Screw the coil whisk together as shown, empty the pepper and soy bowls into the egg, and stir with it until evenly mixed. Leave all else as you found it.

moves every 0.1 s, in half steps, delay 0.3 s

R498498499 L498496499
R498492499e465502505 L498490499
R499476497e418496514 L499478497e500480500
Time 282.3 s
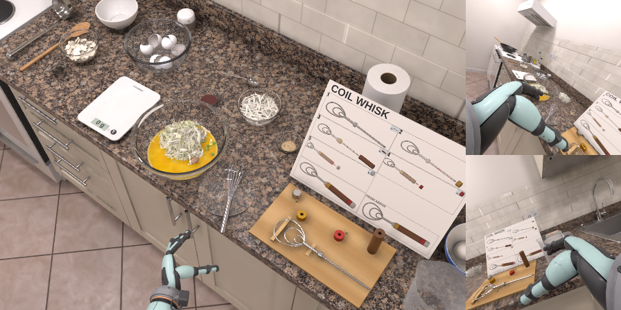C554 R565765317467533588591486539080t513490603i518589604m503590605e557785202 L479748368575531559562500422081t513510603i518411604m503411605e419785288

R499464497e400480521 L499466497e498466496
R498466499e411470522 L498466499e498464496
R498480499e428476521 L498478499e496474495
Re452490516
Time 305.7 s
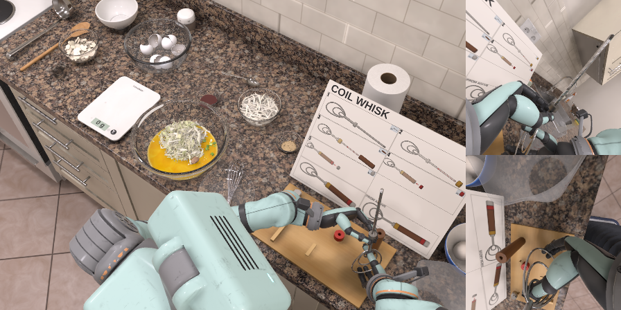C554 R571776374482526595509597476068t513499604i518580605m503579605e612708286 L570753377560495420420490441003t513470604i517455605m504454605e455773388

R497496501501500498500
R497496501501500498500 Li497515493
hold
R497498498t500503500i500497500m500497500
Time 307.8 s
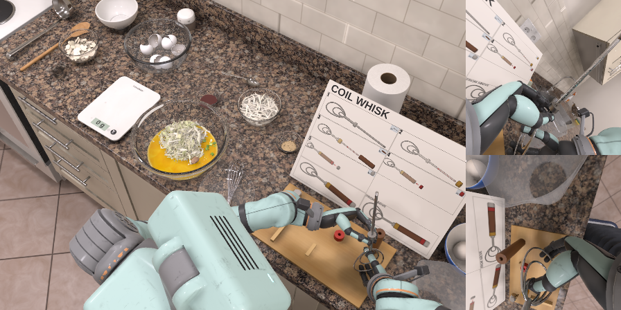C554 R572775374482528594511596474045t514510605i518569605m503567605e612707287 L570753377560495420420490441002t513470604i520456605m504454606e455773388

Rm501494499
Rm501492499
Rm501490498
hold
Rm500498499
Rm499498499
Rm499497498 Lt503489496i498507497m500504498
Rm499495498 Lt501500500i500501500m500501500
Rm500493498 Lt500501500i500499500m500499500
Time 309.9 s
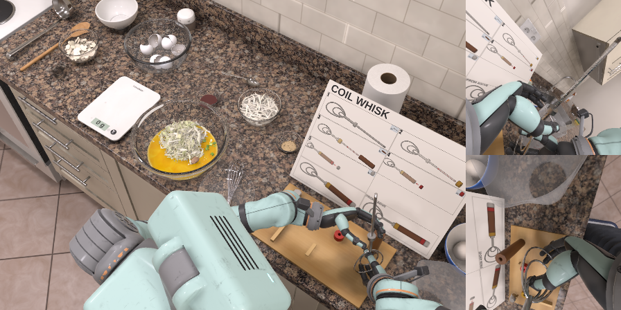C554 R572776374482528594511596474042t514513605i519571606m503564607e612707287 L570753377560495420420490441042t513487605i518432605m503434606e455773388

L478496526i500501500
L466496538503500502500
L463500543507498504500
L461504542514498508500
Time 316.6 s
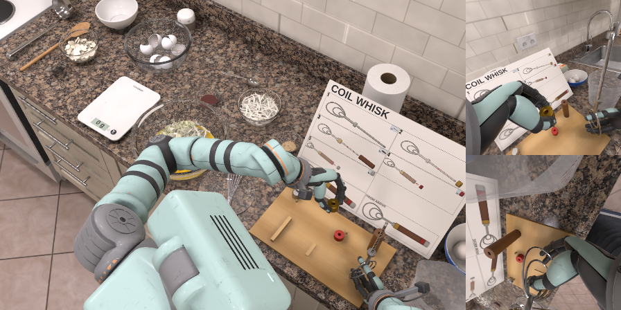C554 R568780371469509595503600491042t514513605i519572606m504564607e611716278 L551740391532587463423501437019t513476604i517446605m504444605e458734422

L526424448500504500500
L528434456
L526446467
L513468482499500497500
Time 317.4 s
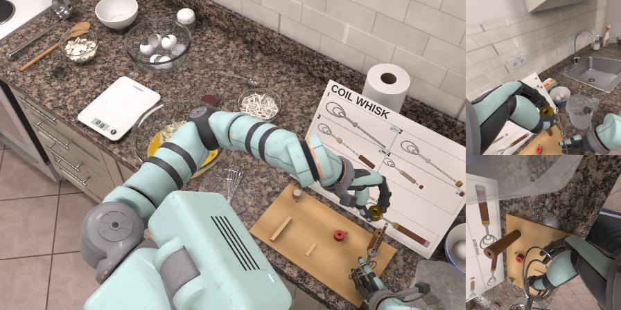C554 R568780371469509595503600492042t514513605i519572606m504564607e611716278 L563712371530588462420501439019t513476604i517446605m504444605e483708419

hold
hold
hold
L494498499
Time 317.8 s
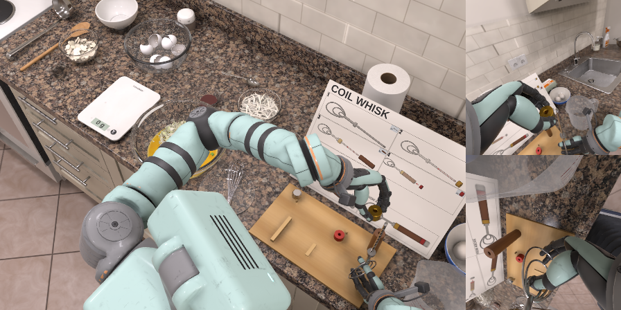C554 R568780372469509595503600491042t514513605i519572606m504564607e611716278 L563712371531587462420501439020t513477604i517445605m504444605e483709419

hold
hold
hold
L508498493503500502500
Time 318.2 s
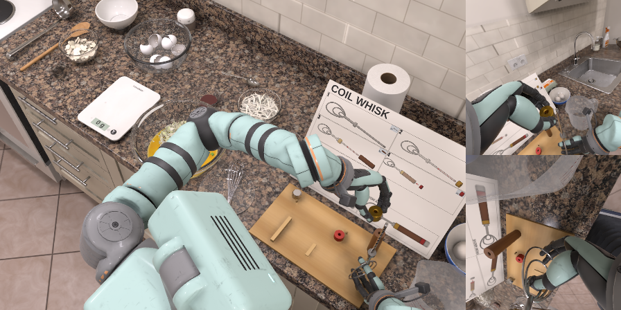C554 R568780371469509595503600492042t514513605i519572606m504564607e611716278 L563712371531587462420501440020t513477604i517445605m504444605e482709419

L520498489505500503500
L526498487506500501500
L523500488504500500500
L511500493
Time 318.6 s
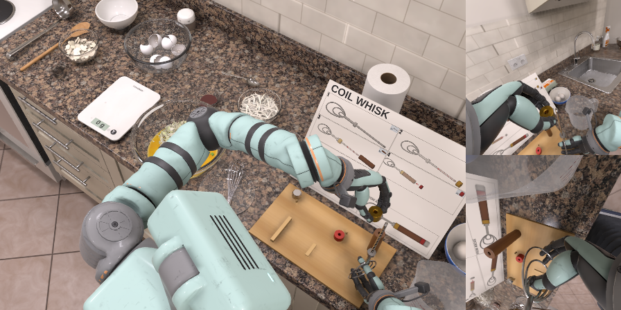C554 R568780371469509595503600491042t514513605i519572606m504564607e611716278 L564712370530588463420501440020t513477604i517445605m504444605e484708418

L502502497
L498504499
L496504500
L496506500
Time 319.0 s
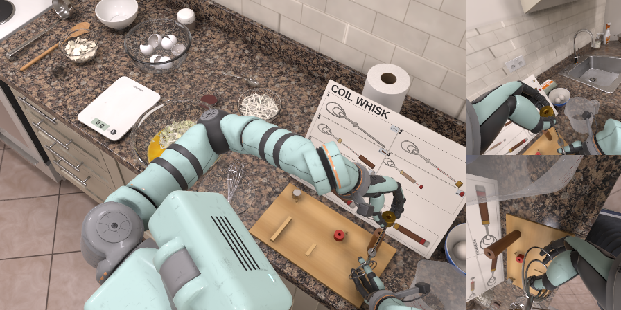C554 R568780371469509595503600492042t514513605i519572606m504564607e611716278 L569713368529589465420502440020t513477604i517445605m504444605e488707415

L496506500
L497506498
L496506500
L496502500
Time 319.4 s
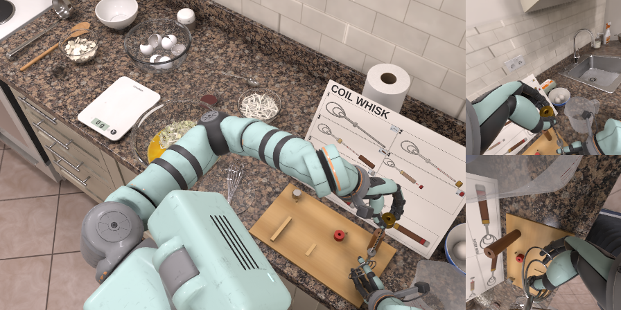C554 R568780371469509595503600491042t514513605i519572606m504564607e611716278 L570715368529589465420502440020t513477604i517445605m504444605e488708415

hold
hold
L497528501502500501500e499530497
L497560501e492558498
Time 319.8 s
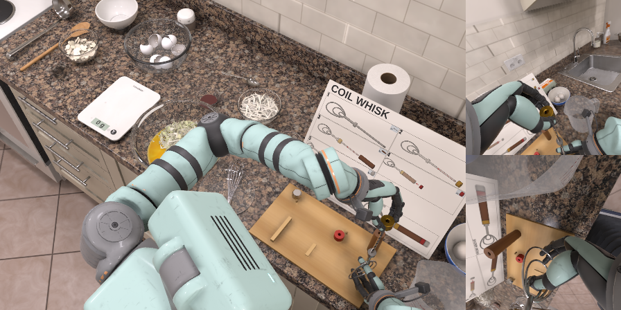C554 R568780371469509595503600492042t514513605i519572606m504564607e611716278 L570716368529589465420502440020t513477604i517445605m504444605e488709415

L497570501
L496568500
L495568501
L495568501
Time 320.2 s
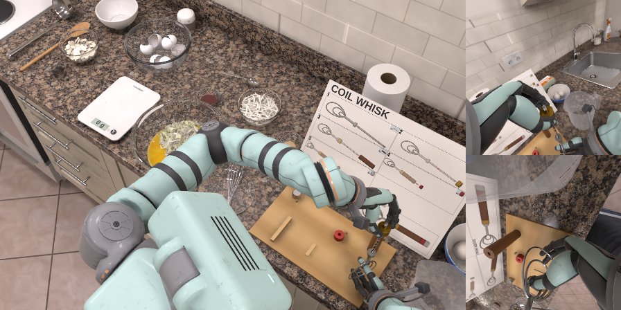C554 R568780371469509595503600491042t514513605i519572606m504564607e611716278 L570725368529590466420502440020t513477604i517445605m504444605e487715415

L496560500
L497550501
L497534501
L496520500
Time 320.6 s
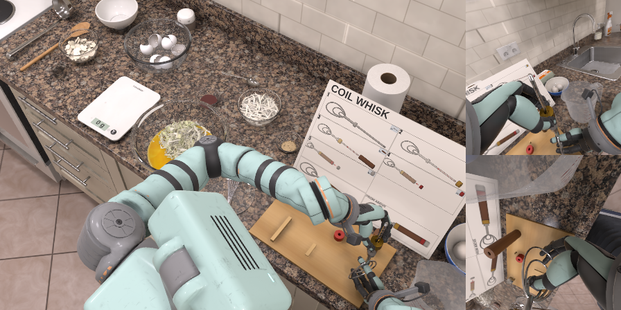C554 R568780371469509595503600491042t514513605i519572606m504564607e611716278 L569741368528590466420502440020t513477604i517445605m504444605e484727414

L496508500
hold
hold
hold
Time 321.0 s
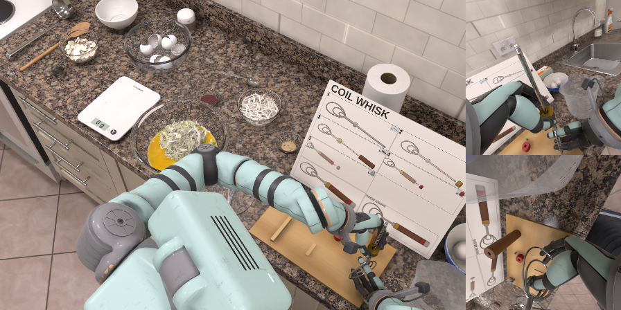C554 R568780371469509595503600491042t514513605i519572606m504564607e611716278 L569749369528590466420502440020t513477604i517445605m504444605e481733413

hold
hold
L497496501
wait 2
Lt500492498i500503499m500504499
Lt500497500i500501500m500501500
Lt500501500i500499500m500499500
Lt500501500i500499500m500499500
Lt500502500i500498500m500498500
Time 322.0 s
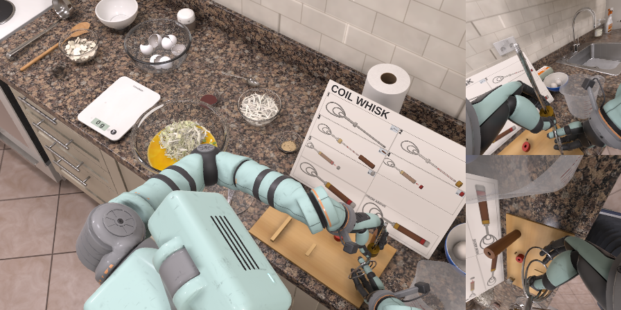C554 R568780371469509595503600491042t514513605i519572606m504564607e611716278 L570749369529590466420502440020t513477604i518445605m504444605e481733413

Lt500502500i500497500m500497500
Lt500506500i500494500m500494500
Lt500508500i500491500m500492500
hold
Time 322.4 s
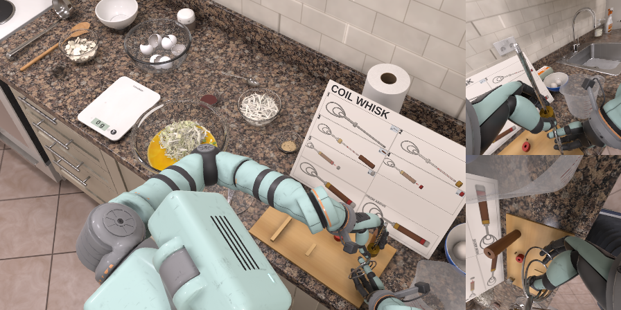C554 R568780371469509595503600491042t514513605i519572606m504564607e611716278 L570749369529590466420502440024t513479604i518443605m504442606e481733413

Li500495500
hold
Lt500501500
L495496501
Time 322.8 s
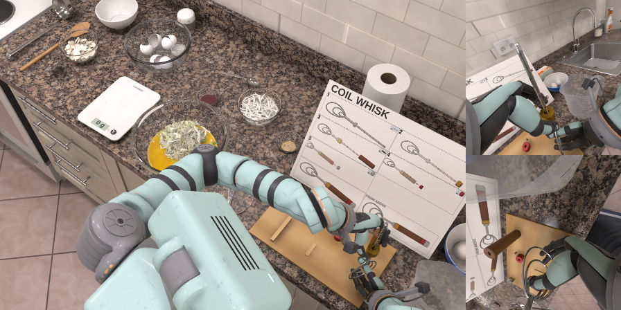C554 R568780371469509595503600492042t514513605i519572606m504564607e611716278 L570749369529590466420502440039t513486605i518435605m503435606e481733413

L484496516
L471494530
L472496537
L480504542
L496514546500504500500
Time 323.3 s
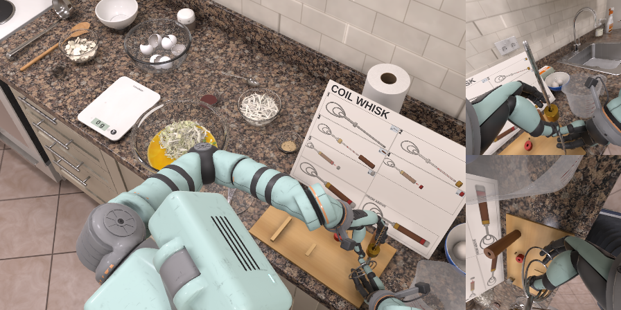C554 R568780371469509595503600492042t514513605i519572606m504564607e611716278 L568748371529590466420503440041t513488605i518434605m503434606e480733414

L512526551501506503500
L528536556501506503500
L537544559501506503500
L539546560501506503500
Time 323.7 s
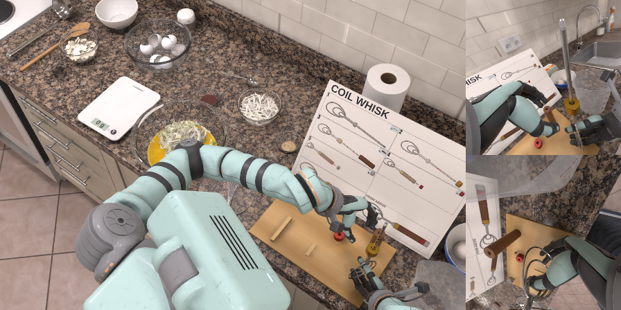C554 R568780371469509595503600492042t514513605i519572606m504564607e611716278 L565750380528590465420502441041t513488605i518434605m503434606e472734417

L541548554502506501500
L538550527
L531550499501502498500
L517530491
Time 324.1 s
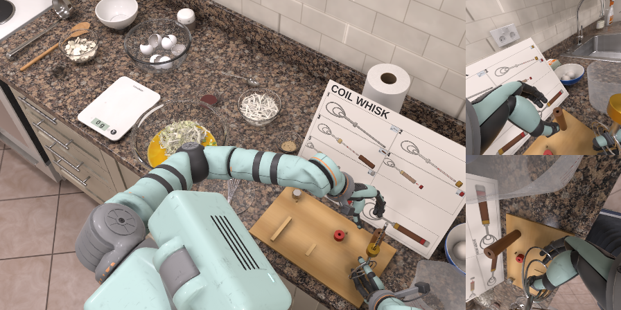C554 R568780371469509595503600491042t514513605i519572606m504564607e611716278 L574761394523590464416500445041t513488605i518434605m503434606e473736416

L503508495
hold
hold
L504506489
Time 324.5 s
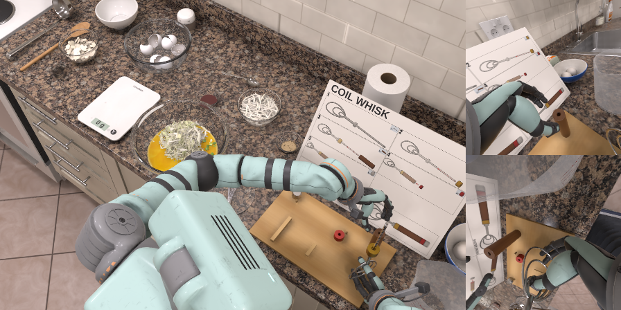C554 R568780371469509595503600492042t514513605i519572606m504564607e611716277 L580770395523590464415500447041t513488605i518434605m503434606e477739412

L512518479
L510522483
L505520487
L500520493
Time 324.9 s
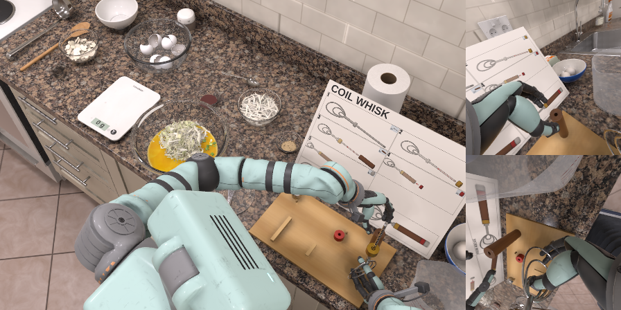C554 R568780372469509595503600491042t514513605i519572606m504564607e611716278 L581771394523590464415500447041t513488605i518434605m503434606e478740411

L497518498
L496508500500500500500
hold
hold
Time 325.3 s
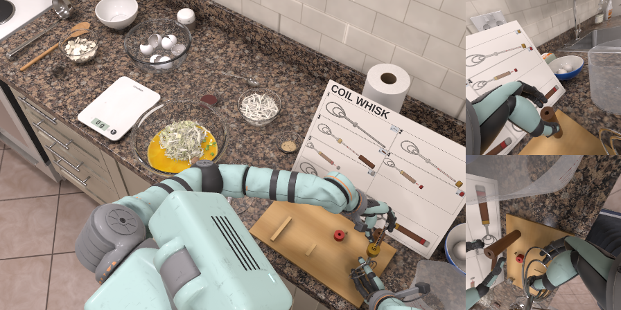C554 R568780371469509595503600492042t514513605i519572606m504564607e611716277 L583777392523591464415500447041t513488605i518434605m503434606e479742408

hold
Lt500494500i500505500m500506500
Lt500488500i500511500m500512500
Lt500488500i500512500m500513500
Lt500499500i500502500m500501500
Lt501494499i500504499m500502499
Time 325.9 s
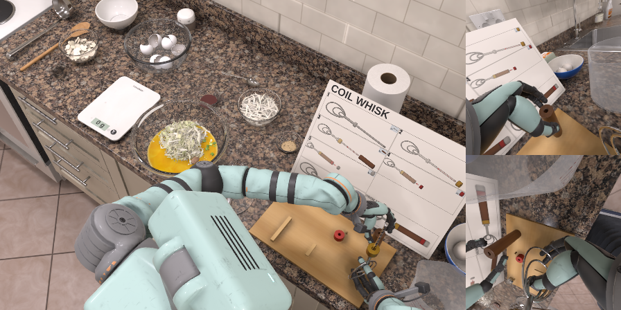C554 R568780371469509595503600492042t514513605i519572606m504564607e611716277 L583778392523591464415500447040t513487605i518434605m503435606e479743408

Lt501488497i500506498m500504498
Lt502482495i500511497m500507498
Lt501487496i500508498
L496492500t500490497i499506498
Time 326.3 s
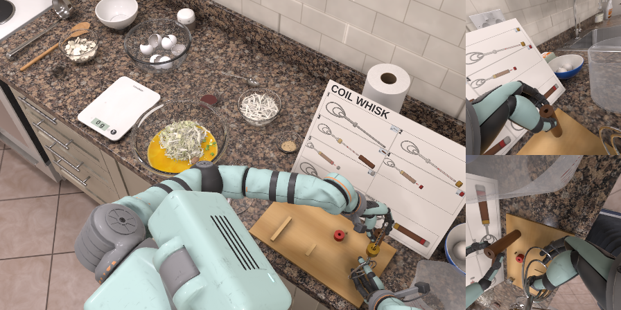C554 R568780371469509595503600492042t514513605i519572606m504564607e611716278 L583778392523591464415500447024t513479605i518443605m503442606e479743408

L496486500
L498476499
L498466499i500506499
L496452500
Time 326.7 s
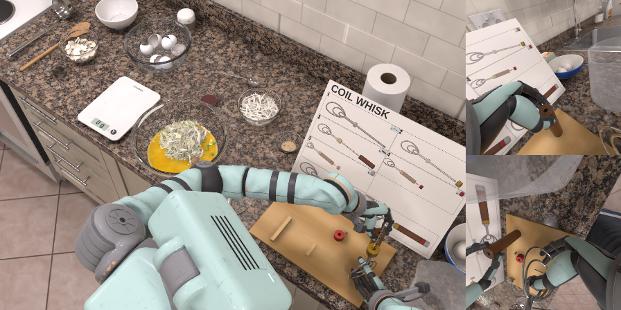C554 R568780371469509595503600492042t514513605i519572606m504564607e611716278 L583778392523591464415500447019t513476604i518445605m503444605e479743408

L496434500
L497418498
L497406498
L496398495
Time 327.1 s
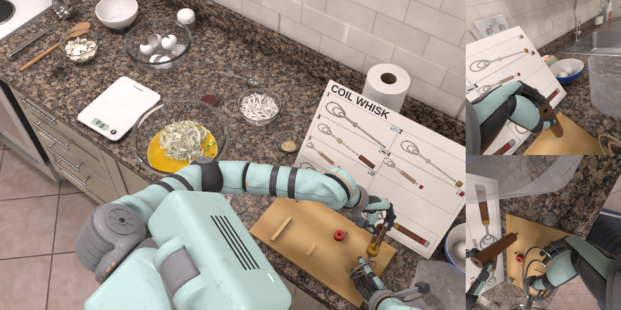C554 R568780371469509595503600492042t514513605i519572606m504564607e611716277 L583771392523591464415500447020t513477604i518445605m503444605e480740410

L493396492
L489398487502498501500
L486398480
L484400477t500488497i499507498
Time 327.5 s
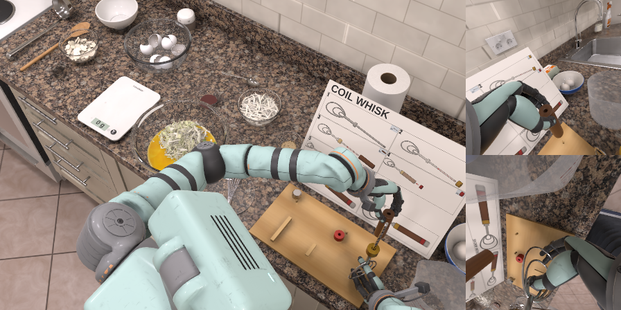C554 R568780371469509595503600492042t514513605i519572606m504564607e611716277 L583754392523591464415500447019t513477604i518445605m503444605e482730413

L483400474500498500500t500490497i500506498
L482400471
L480402470502498501500
L479404472
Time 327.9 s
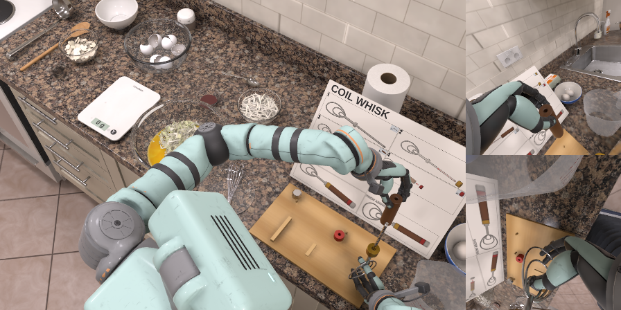C554 R568780371469509595503600492042t514513605i519572606m504564607e611716277 L581732388523591465416500446019t513477604i518445605m503444605e485716416

L480408470502498501500i499505499
L480420467
L477434464
L481456473
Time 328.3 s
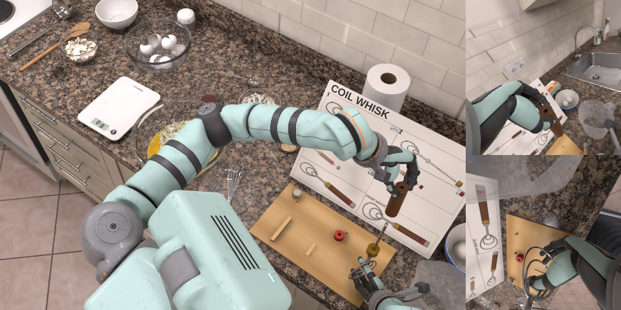C554 R568780371469509595503600492042t514513605i519572606m504564607e611716277 L577708381523591467417501444019t513477604i518446605m503444605e487700416

L489480487
hold
hold
hold
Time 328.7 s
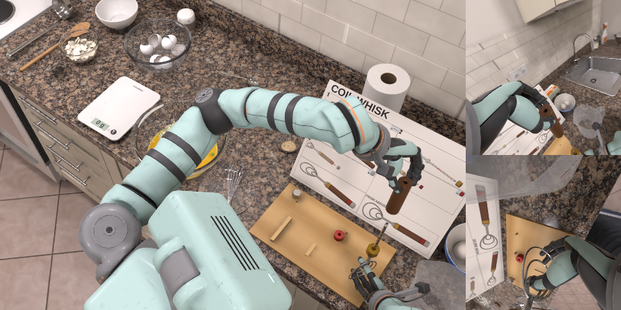C554 R568780371469509595503600492042t514513605i519572606m504564607e611716278 L573694374523592467417501444020t513477604i518445605m503444605e488688414

L496496500
L492496493501500498500
L488498481502500497500
L483500474504500498500
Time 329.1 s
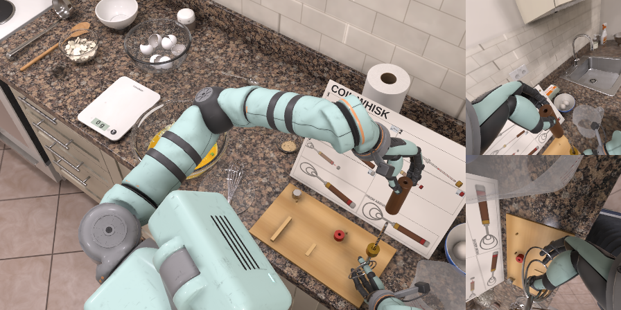C554 R568780372469509595503600491042t514513605i519572606m504564607e611716278 L573694374523592467417501444020t513477604i518445605m503444605e488688413

L482500471504500498500e504502498
L486500476
L490502485503500499500
L492504493
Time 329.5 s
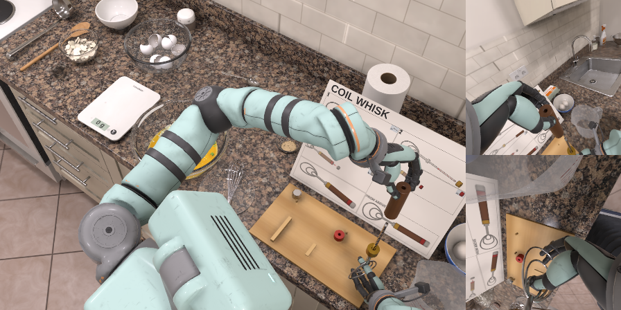C554 R568780371469509595503600492042t514513605i519572606m504564607e611716278 L571694371524592469417503444020t513477604i518445605m503444605e488687413

L494504499
L496504500
L496506500
L496506500
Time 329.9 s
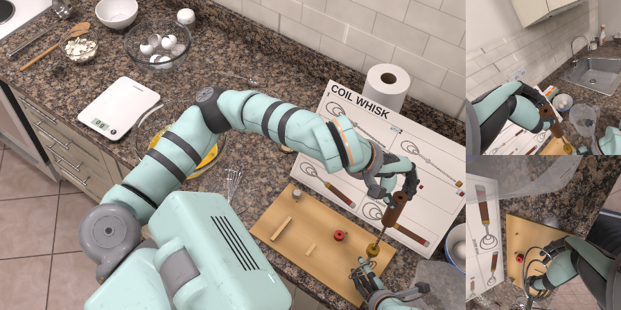C554 R568780371469509595503600492042t514513605i519572606m504564607e611716278 L570695367525592470417505444020t513477604i518445605m503444605e488687413

L496506500
L496506500
hold
hold
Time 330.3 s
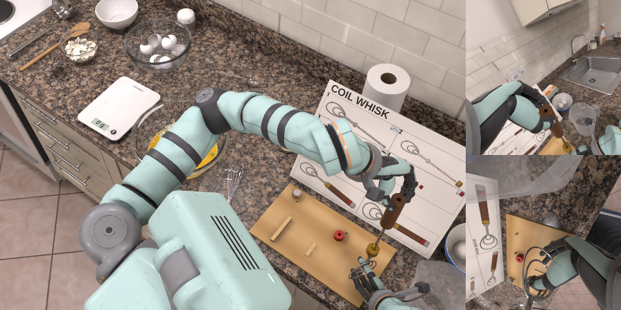C554 R568780371469509595503600492042t514513605i519572606m504564607e611716278 L570697367525592470417504444020t513477604i518445605m503444605e488688413

hold
L496524500
L496552500
L497560501
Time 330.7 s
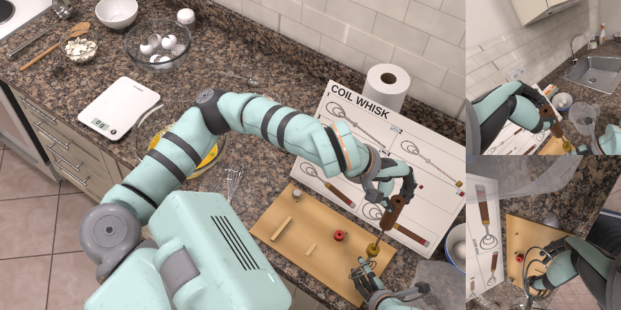C554 R568780371469509595503600492042t514513605i519572606m504564607e611716278 L570698368525592470417505444020t513477604i518445605m503444605e488689414

L497560501
L496560500
L496558500e499554502
L496550500e496550502
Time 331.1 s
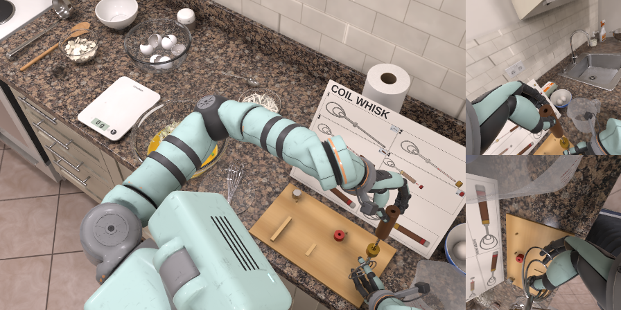C554 R568780371469509595503600491042t514513605i519572606m504564607e611716278 L570710368525592470417505444020t513477604i518445605m503444605e488695415

L497538498
L497526498
L496516500
L497506501
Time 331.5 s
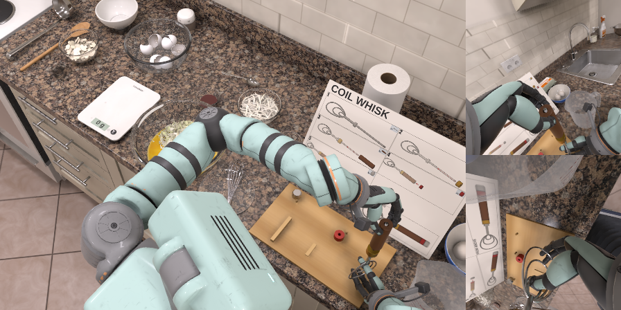C554 R568780371469509595503600492042t514513605i519572606m504564607e611716278 L570722368525592470417505444020t513477604i518445605m503444605e487706416

hold
hold
hold
Lt500495499i500503499m500502499
